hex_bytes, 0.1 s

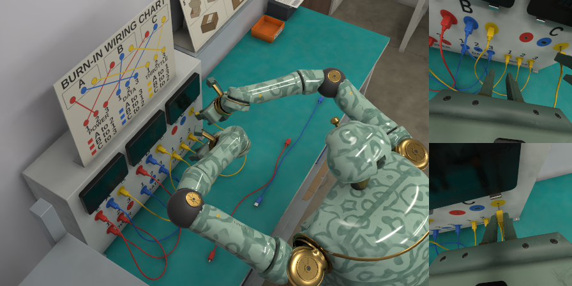R -43 1170 1047, -56 74 36, 54 0 84, 14. L -58 1172 881, -56 75 36, 54 0 84, 25. Base. Camera 1369, 0 78 62, 100 0 0

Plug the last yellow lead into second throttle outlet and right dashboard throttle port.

80D80380C800800800FFF800800800800800800C67800800800
